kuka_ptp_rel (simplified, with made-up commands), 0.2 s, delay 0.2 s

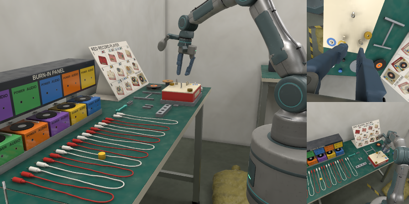R joints 41 28 85 6 60 52, 513 -384 125, 15 0 -99, 98 -10 15, 28. Torso joints 18. Base. Camera 272 995 382, 26 -92 -29, -96 -27 -1

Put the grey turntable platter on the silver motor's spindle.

PTP_REL {A1 1.55, A2 7.08, A3 -11.62, A4 -0.39, A5 4.37, A6 1.70}
